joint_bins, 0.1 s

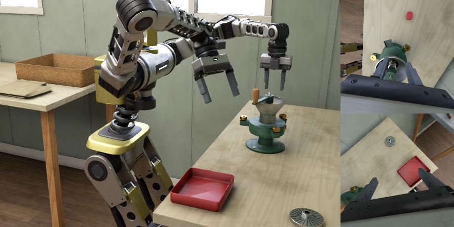R joints 149 32 -117 128 106 -82 -68, 366 -152 1091, 44 -25 -86, -50 -87 0, 110. L joints 118 46 -109 92 107 -93 -49, 473 253 1030, 1 3 -100, 100 -3 0, 47. Torso joints 374. Base. Camera 637 -1287 1425, -34 88 -32, 93 36 0

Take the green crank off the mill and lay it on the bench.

128 128 128 128 128 128 128 255 128 122 131 130 130 127 116 109 129 128 128 128
